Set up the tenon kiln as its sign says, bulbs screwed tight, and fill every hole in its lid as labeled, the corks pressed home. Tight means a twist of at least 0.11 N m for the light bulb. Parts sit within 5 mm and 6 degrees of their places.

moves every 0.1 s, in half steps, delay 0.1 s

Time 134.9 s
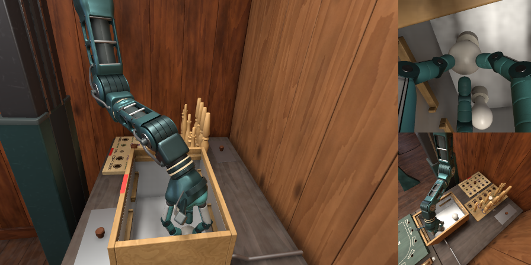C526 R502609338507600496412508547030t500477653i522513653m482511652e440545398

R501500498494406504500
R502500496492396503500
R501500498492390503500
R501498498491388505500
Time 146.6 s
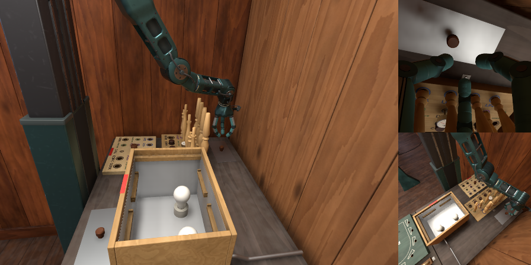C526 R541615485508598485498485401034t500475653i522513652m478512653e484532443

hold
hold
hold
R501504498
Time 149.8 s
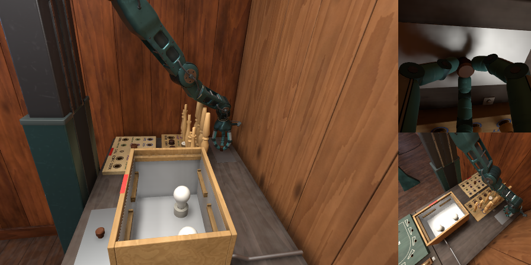C526 R542635486505599483474485405018t500483652i516509652m486508652e490538448

R500478500
R498462495497500501500i486492492
R493450486497502501500
R491440472497508501500t500512495i485491492m515492492
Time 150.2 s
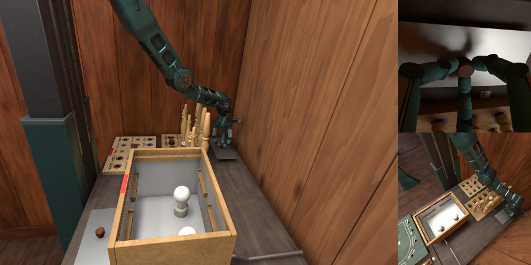C526 R541628485504598482473484405019t500482652i516509652m486508652e483544444

R487432450497514501500t500513494i484490491m517490490
R490426430500518500500t500516492i481488488m520489488
R495426412503524499500
R503424401502528501500
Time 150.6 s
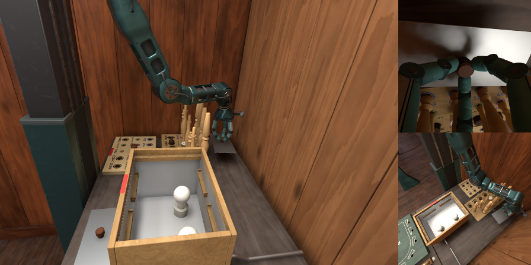C526 R539613471502598483461485409018t500483652i516509652m486508652e473552433

R505424397502530501500
R505426397502532501500
R503426396499532502500
R498424396498534504500
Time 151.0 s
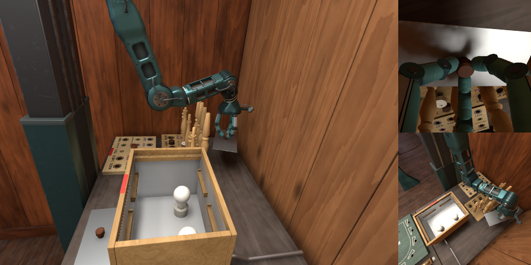C526 R539597448497599484441486421018t500483652i516509652m486508652e470555425

R491424397498536504500
R482430398497536503500
R472434396495534502500
R464446394497534501500
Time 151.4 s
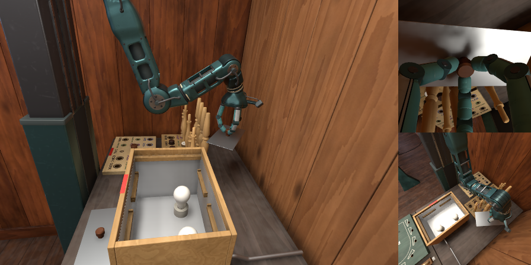C526 R535581426491598485422484439018t500483652i516509652m486508652e469555419

R457464391498534499500
R452482387499534497500
R449490383500534496500
R448494382502534496500
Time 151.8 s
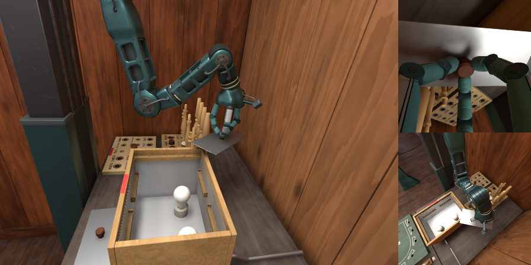C526 R524576402490599488409486461018t500483652i516509652m486508652e463557412

R448496382501534498500
R448496380498534499500
R450494381498534499500
R450494381497534501500
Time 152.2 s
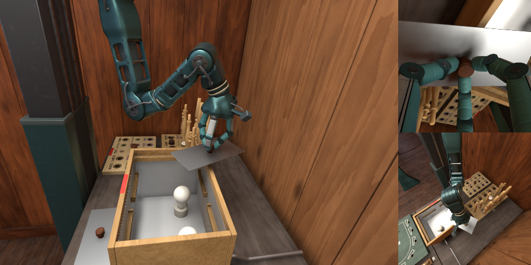C526 R512575377488599492402487486018t500483652i516509652m486508652e459557407

R450496381497532501500
R448496380496532500500i482488489
R449496383496534500500
R454500392497532501500
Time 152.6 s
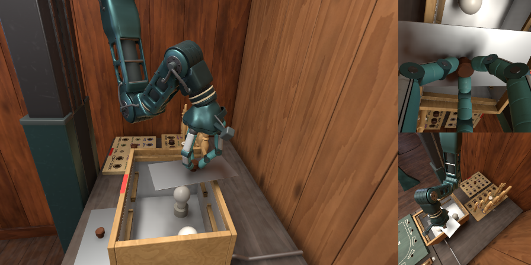C526 R501575352486599494402487511018t500483652i516509652m486508652e458556398

R461506406497526503500
R470512430497518503500
R484518458496510500500i482488489
R494518480i482488489
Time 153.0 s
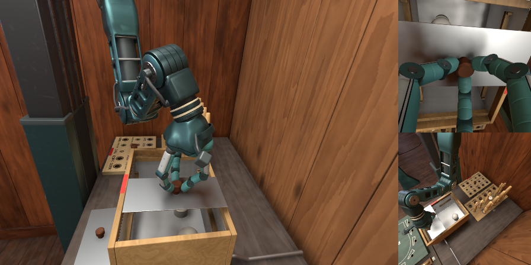C526 R494577337484599496404486526018t500483652i516509652m486508652e458554391

R498510495498502499500i482488489
Ri482488489
Ri482488489
Ri482488489
R500500500i482488489
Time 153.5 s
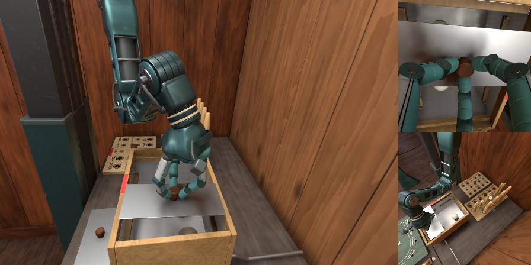C526 R494579336484599495405486527018t500483652i516509652m486508652e458554392

R500502500i482488489
R500504500501498498500i482488489
R500504500i482488489
R498504499502500496500i482488489
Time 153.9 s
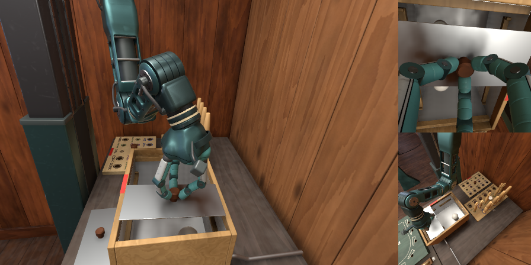C526 R494580336485599495404487526018t500483652i516509652m486508652e457555392

R498504499502500496500i482488489
R500504500501498498500i482488489
R499504502501498498500i482488489
R499506502i482488489
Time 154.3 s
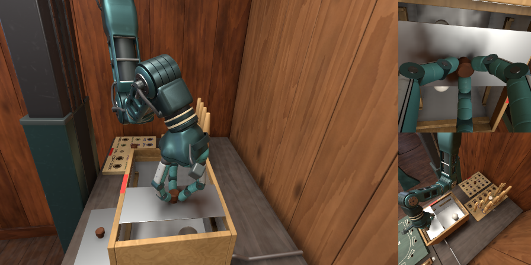C526 R493581336487599496404488525018t500483652i516509652m486508652e456555392

R500512500501500498500i482487489
R500520500i482487489
R497532501i482487489
R497540501i482487489
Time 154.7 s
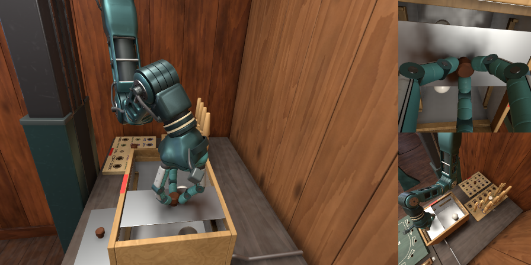C526 R493584336488599497404489525018t500483652i516509652m486508652e455556394

R500544500i482487489
R500544500i482487489
R500540500i482487489
R500530500i482487489
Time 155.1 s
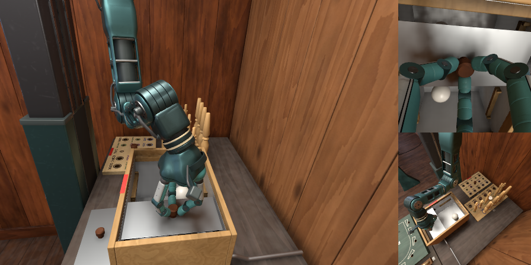C526 R493594336488599497404489525018t500483652i516509652m486508652e453557397

R500514500i482487489
Ri482487489
Ri482487489
Ri482487489
R499502502i482487489
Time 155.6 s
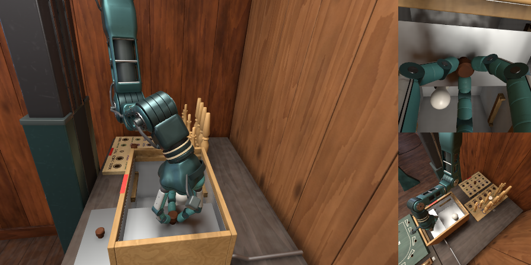C526 R493597336488599497404489525018t500483652i516509652m486508652e453557398

R501506503i482487489
R502512501i482487489m519488488
R500516500i482487489
R500516500t500509496i490493495m511493494
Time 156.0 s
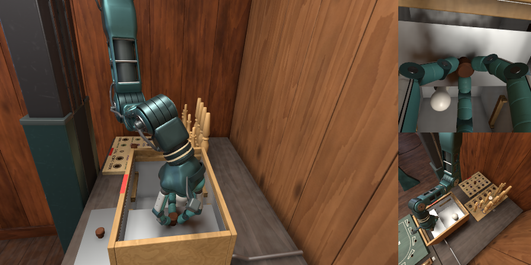C526 R493599336488599497404489525018t500483652i516509652m486508652e453557398

R500510500t500501500i499499500m501499500
R500506500t500499500i501500500m499500500
Rt500498500i501501500m499501500
Rt500498499i501501499m499501499
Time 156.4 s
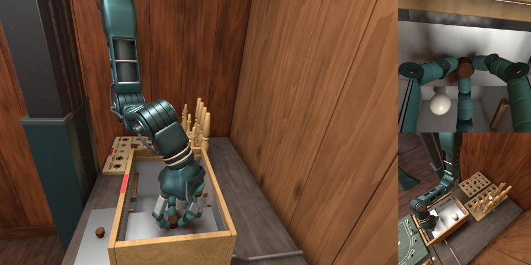C526 R493601336488599497404489525022t500481653i518510652m484509653e453557399

Rt500498500i502501500m498501500
Rt500495500i505503500m494504500
hold
R499490502i502501500
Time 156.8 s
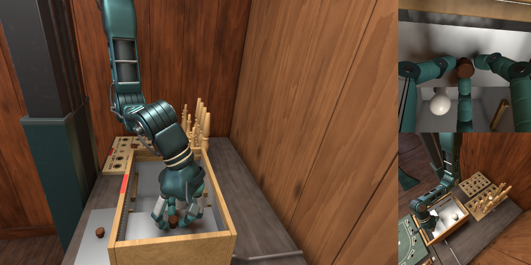C526 R493601336488599497404489525032t500476652i522512652m480512653e453557399

R499472502
R504454506499502497500
R512440518501508494500
R520434533502514490500
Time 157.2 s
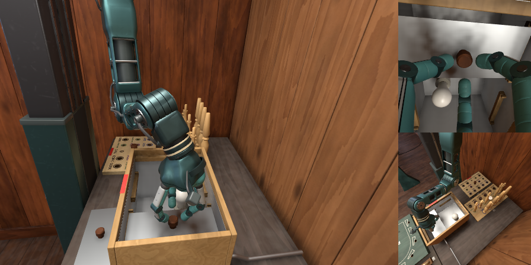C526 R494592338490599497404491527034t500475652i522513652m478513653e453557398

R527434547501520487500
R527444547501520487500
R521462536502514490500
R513478521502508495500
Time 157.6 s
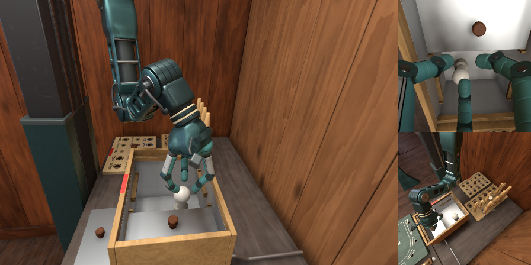C526 R500580347499600498408500539034t500475652i522513652m478513653e453557401

hold
hold
hold
hold
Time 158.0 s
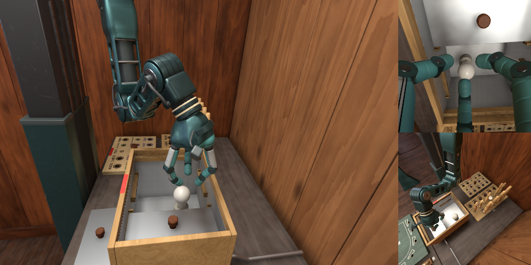C526 R501579348499600499409500541034t500475652i522513652m478513653e453557401

B497500496
B486500483
B472501465
R491498496501500498500 B459502448
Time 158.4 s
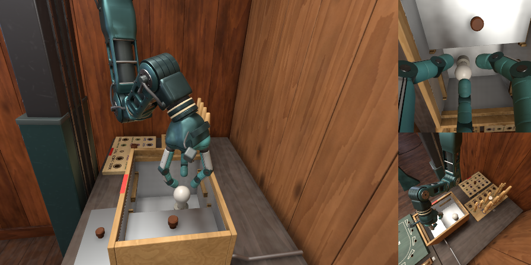C526 R493580344498600499411499545034t500475652i522513652m478513653e447557399

B452503439
B449503437
B452503442
B460502452
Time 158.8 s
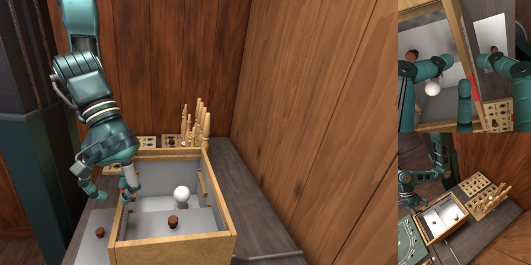C526 R455579330500600499421500561034t500475652i522513652m478513653e423557393

B473501467
B487500485
R510502499 B491500504
R510502499 B481500523
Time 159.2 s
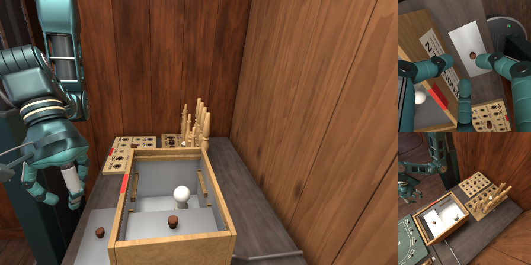C526 R443579328500600499424500565034t500475652i522513652m478513653e413557393

B466499541
R489496504 B453498554
B447497559
R489496502 B447497557
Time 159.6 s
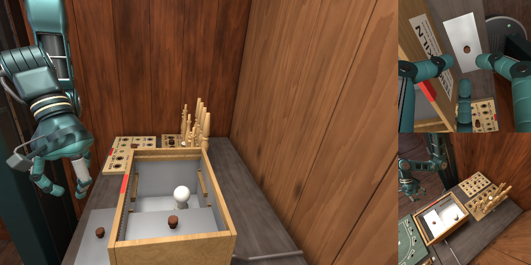C526 R437579338500600499416500554034t500475652i522513652m478513653e398557397

B454498550
B467499536
B483500520
hold
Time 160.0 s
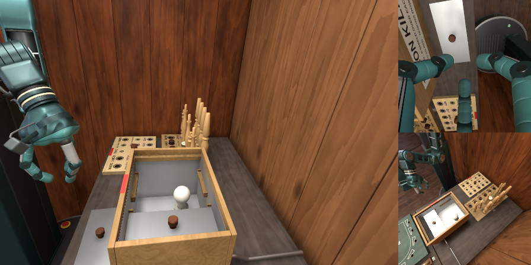C526 R429579345500600499410500544034t500475652i522513652m478513653e384557400

R504502502
R502500501
hold
hold
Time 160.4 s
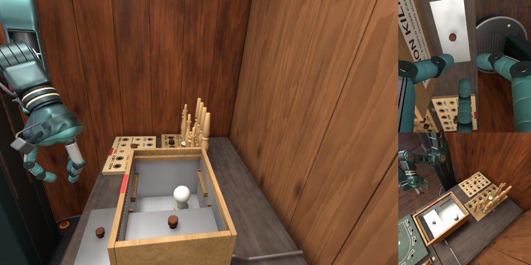C526 R430579345499600499410500544034t500475652i522513652m478513653e385557400

hold
hold
hold
R505514504
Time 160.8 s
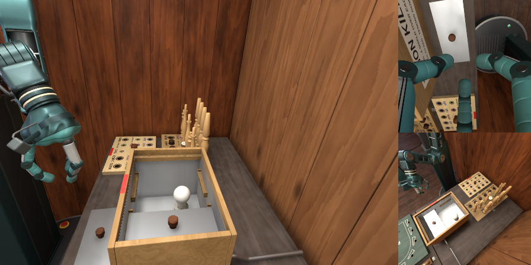C526 R430579345500600499410500544034t500475652i522513652m478513653e385557400

R506532507500502500500
R510554513
R515574517500504500500
R520592521500506500500
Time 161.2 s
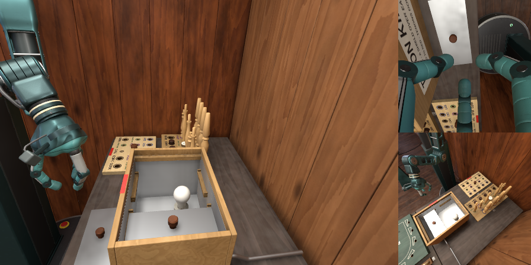C526 R432590347499600500411500545034t500475652i522513652m478513653e382559405

R522604524501506498500
R524610527501504498500
R522610524500504500500
R518596518498504499500
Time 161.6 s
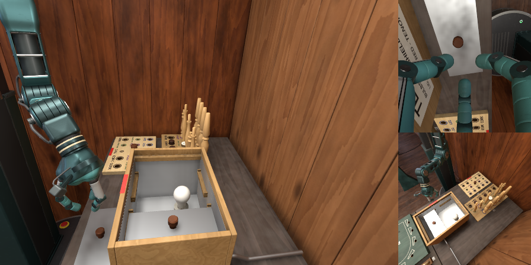C526 R437613352499600500413499549034t500475652i522513652m478513653e379559410

R514580514499504497500
R507558509
R503538503
R502518501
